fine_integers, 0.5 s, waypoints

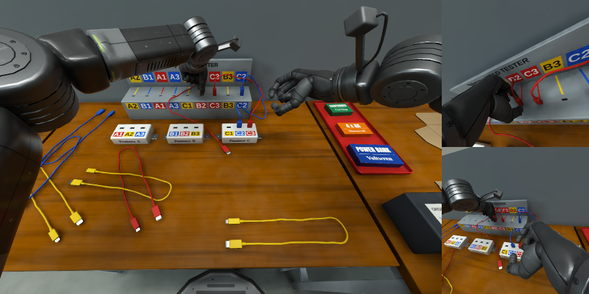R 534 -118 190, 4 71 -71, 100 -5 0, 15, tips 17 26 106, 17 68 107, 6 43 74, -10 40 66, -21 39 60. L 737 72 111, 9 0 -100, -93 -36 -8, 7, tips 15 -31 124, 16 -63 125, 6 -43 74, -10 -40 66, -22 -40 59. Base. Head 0 36. Camera 201 -2 424, 65 0 -76, 0 -100 0
53426,-11780,19043,-18138,-17214,-7524,1501,1731,2552,10622,1743,6801,10738,638,4305,7439,-970,3998,6642,-2103,3885,5965,73710,7173,11124,-25510,17441,-1144,722,1511,-3101,12411,1555,-6302,12530,617,-4344,7424,-1029,-3979,6581,-2191,-3981,5890,0,0,0,-3,6269

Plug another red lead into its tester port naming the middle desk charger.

53451,-11776,18975,-18137,-17211,-7517,1572,1691,2548,10617,1741,6806,10733,639,4306,7450,-973,4004,6641,-2124,3929,5934,73686,7247,11826,-22235,22053,22,732,1495,-3117,12409,1567,-6351,12497,583,-4353,7379,-1034,-3981,6582,-2104,-3900,5945,-2,-12,2,-30,6266
